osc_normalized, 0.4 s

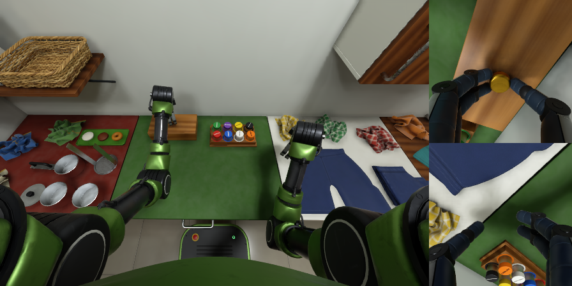R 472 -337 933, 7 0 -100, -76 64 -5, 45, tips 0 -32 146, 12 30 147, -12 31 147. L 676 230 899, 0 0 -100, 94 35 0, 23, tips 0 21 145, 12 -19 146, -12 -19 147. Base. Head 0 57. Camera 103 0 1565, 54 0 -84, 0 -100 0

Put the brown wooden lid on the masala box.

[0.000, 0.000, 0.000, 0.000, 0.000, 0.000, 0.28, 0.000, 0.000, 0.000, 0.000, 0.000, 0.000, 0.000, 0.000, 0.000, 0.002, -0.001, 0.034, 0.000, 0.000, 0.000, 0.93, 0.000, -0.108, -0.048, 0.000, 0.083, -0.032, 0.000, 0.096, -0.036, 0.000, 0.000, 0.000, 0.000, 0.000]
